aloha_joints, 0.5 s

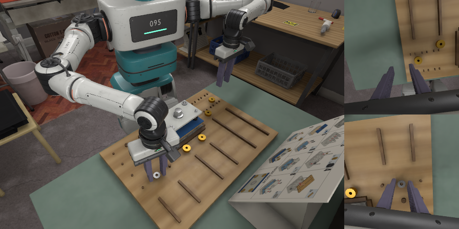R joints 89 32 -90 68 -90 89 -141, 579 -232 41, 0 0 -100, -5 -100 0, 32. L joints 105 56 -95 125 -79 91 -99, 359 212 103, 0 0 -100, 20 -98 0, 42. Torso joints 331. Base. Camera 890 -369 619, -62 38 -69, 51 86 1
[1.830, 0.971, -1.661, 2.189, -1.382, 1.587, -1.722, 0.33, 1.561, 0.565, -1.574, 1.185, -1.576, 1.556, -2.470, 0.25, 0.331, 0.000, 0.000, 0.000]

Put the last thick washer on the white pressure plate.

[1.830, 0.972, -1.661, 2.190, -1.382, 1.587, -1.722, 0.33, 1.582, 0.564, -1.567, 1.189, -1.566, 1.579, -2.465, 0.13, 0.331, 0.000, 0.000, 0.000]
